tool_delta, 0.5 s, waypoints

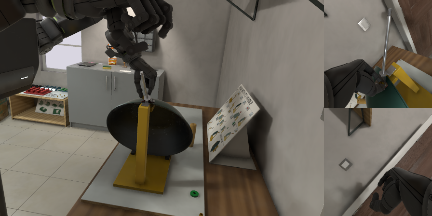R -6 30 354, 63 77 -10, 76 -64 -12, 10, tips 14 23 90, 14 56 92, 5 36 62, -9 34 55, -18 33 50. L -39 222 745, 0 100 0, -96 0 28, 0, tips 13 -30 104, 13 -48 105, 5 -38 53, -8 -35 47, -18 -35 43. Base. Camera 538, 3 33 94, 100 -8 0

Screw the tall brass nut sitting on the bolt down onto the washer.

R500500500t500500500i500500500m500500499r500500500l500500499 L499500499499500437504t500503500i500497500m500500500r500501500l500500500 B500500500
